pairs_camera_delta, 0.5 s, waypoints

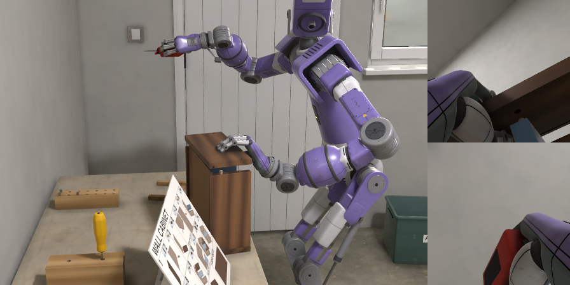R -177 -353 2306, -73 16 66, -66 6 -75, 33, tips -3 21 121, 21 65 124, 4 74 126, -16 67 122. L 20 25 1674, -98 11 -18, 4 93 37, 10, tips 16 -32 125, 24 -56 125, 4 -58 125, -12 -59 122. Base. Camera 791, -1 -96 -29

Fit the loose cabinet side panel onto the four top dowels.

R: position x=+1 y=-1 z=+0 grip=-15 thumb thumb_x=+14 thumb_y=+48 thumb_z=-20 index index_x=-1 index_y=-25 index_z=-11 middle middle_x=+0 middle_y=-18 middle_z=-6 ring ring_x=+2 ring_y=-4 ring_z=+0 | L: position x=+1 y=+4 z=+2 rotation rx=+0.1 ry=+0.2 rz=+0.6 grip=-10 thumb thumb_x=+6 thumb_y=-41 thumb_z=-20 index index_x=-5 index_y=+20 index_z=-10 middle middle_x=+0 middle_y=+7 middle_z=-3 ring ring_x=+1 ring_y=+8 ring_z=-3 | base forward=+0 left=+0 turn_left=+0.0
